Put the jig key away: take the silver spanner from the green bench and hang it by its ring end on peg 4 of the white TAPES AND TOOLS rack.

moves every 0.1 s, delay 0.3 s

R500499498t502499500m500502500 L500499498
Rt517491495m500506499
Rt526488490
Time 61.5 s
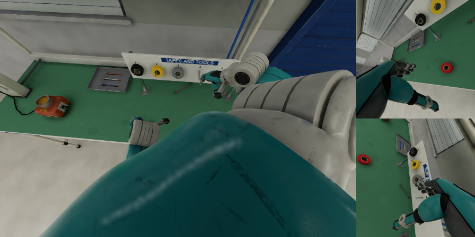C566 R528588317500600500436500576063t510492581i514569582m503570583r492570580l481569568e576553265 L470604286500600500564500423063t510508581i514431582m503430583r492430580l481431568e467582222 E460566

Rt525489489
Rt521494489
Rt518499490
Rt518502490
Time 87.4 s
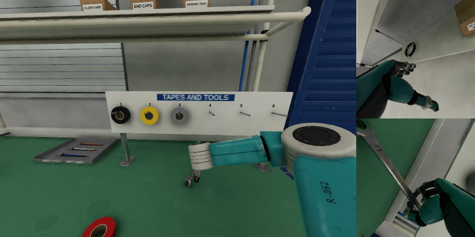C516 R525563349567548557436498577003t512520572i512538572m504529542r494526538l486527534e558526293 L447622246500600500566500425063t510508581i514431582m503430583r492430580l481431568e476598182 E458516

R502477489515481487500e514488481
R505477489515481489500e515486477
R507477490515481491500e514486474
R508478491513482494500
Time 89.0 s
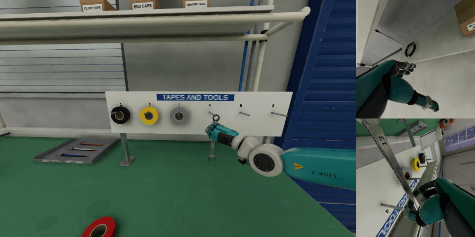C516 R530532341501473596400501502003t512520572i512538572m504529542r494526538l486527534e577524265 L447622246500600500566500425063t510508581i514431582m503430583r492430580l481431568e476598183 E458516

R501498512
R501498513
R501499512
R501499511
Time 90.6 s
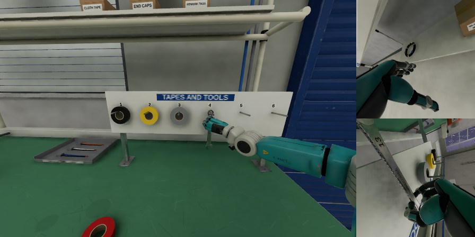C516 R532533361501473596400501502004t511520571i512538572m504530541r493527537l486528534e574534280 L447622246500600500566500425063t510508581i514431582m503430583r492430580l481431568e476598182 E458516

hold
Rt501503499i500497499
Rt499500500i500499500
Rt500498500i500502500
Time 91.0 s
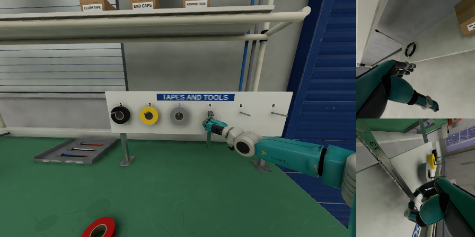C516 R532534361501473596400501502004t511520571i512538572m504530541r493527537l486528534e574535280 L447622246500600500566500425063t510508581i514431582m503430583r492430580l481431568e476598182 E458516

Rt499496500i500504500
Rt499492500i499510499m500500502r500500501l500500501
Rt500492501i499510500m500499504r500498502l500500502
Rt500496501i499507500m500499505r500499504l500499503
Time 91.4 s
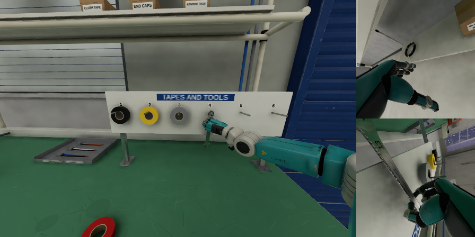C516 R532534361501473596400501502006t511519571i512540573m504530541r493527537l486528534e574535280 L447622246500600500566500425063t510508581i514431582m503430583r492430580l481431568e476598182 E458516

Rm500499505r500500503l501498504
R500499496t500501500m500500504r500500502
R500499493r500500501
R499498488r500500501l500500501
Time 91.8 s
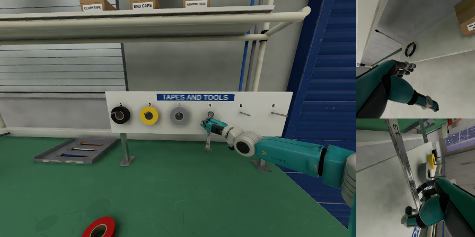C516 R532534361501473596400501502018t510511572i511549573m504528545r493526540l485527536e574535280 L447622246500600500566500425063t510508581i514431582m503430583r492430580l481431568e476598182 E458516

R498497481r500500501l500500501
R498497473r500500501
R498496466r500500501
R498496463
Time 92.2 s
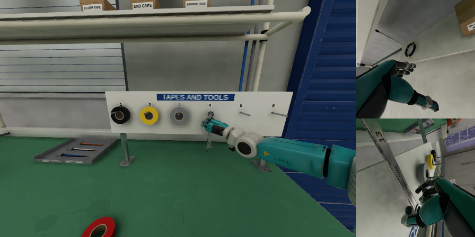C516 R531533358501473596400501502017t510512572i511550573m504529548r493526542l486526538e575532277 L447622246500600500566500425063t510508581i514431582m503430583r492430580l481431568e476598182 E458516

R498497464e503483475
R498497469e501485478
R498497475
R499498483r500500501
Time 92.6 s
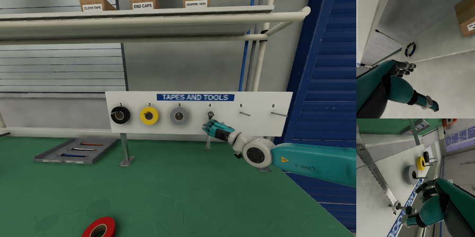C516 R531532344501473596400501502017t510512572i511550573m504529549r493526543l486526539e578525266 L447622246500600500566500425063t510508581i514431582m503430583r492430580l481431568e476598183 E458516

R500499492
R500499497
hold
hold
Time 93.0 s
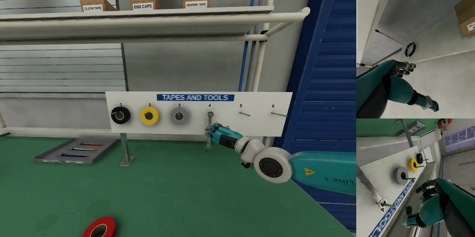C516 R530532335501473596400501502017t510512572i511550573m504529549r493526543l486526539e578523261 L447622246500600500566500425063t510508581i514431582m503430583r492430580l481431568e476598183 E458516

hold
hold
hold
hold
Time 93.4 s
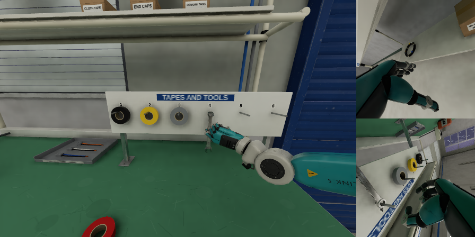C516 R530532335501473596400501502017t510512572i511550573m504529549r493526544l486526539e578523260 L447622246500600500566500425063t510508581i514431582m503430583r492430580l481431568e476598183 E458516

hold
hold
hold
hold
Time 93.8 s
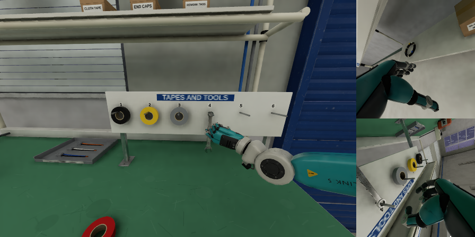C516 R530532335501473596400501502017t510512572i511550573m504529549r493526544l486526539e578523260 L447622246500600500566500425063t510508581i514431582m503430583r492430580l481431568e476598183 E458516

done
